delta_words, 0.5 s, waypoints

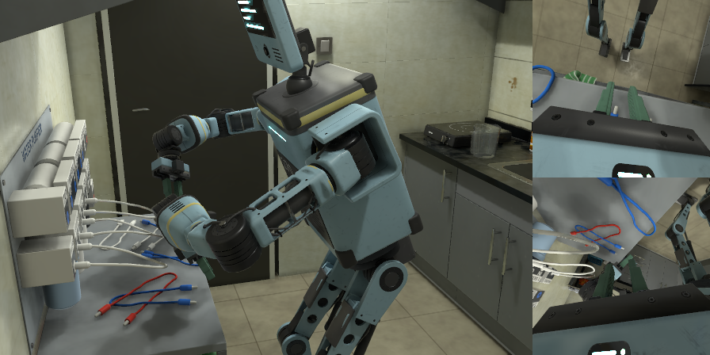R -284 568 1526, 15 74 -66, 66 42 62, 26. L -167 704 1327, 43 90 11, 25 -1 -97, 25. Base. Camera 1532, 0 31 95, 100 1 0

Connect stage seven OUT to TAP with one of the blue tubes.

R right 0 L left 70 down 4 near 18 tipaway 0
